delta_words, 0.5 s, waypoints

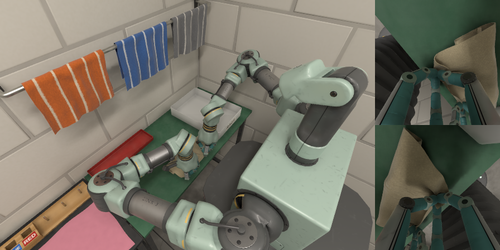R 63 786 581, -9 99 -10, 80 1 -59, 0, tips 0 -7 142, 8 1 143, -8 4 142. L -15 786 470, 7 99 8, -80 1 60, 0, tips 0 8 142, 8 -3 143, -1 -6 141. Base. Camera 1625, -2 72 70, 100 3 0

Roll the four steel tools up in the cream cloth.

R right 2 near 2 open 33t500479505i516513504m484510504 L right 2 up 1 near 1 open 32t500520504i516489503m478491505 B500500500
